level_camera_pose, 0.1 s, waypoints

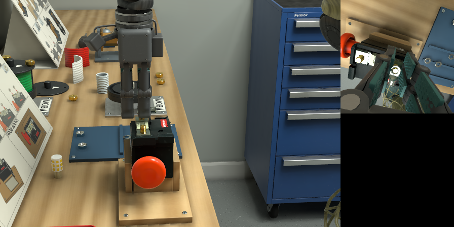R -60 374 952, 0 100 -1, -9 1 100, 18. Camera 525, 0 38 93, 100 0 0
R485594488500600499491501600018

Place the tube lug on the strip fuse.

R485595488500600500491500600000
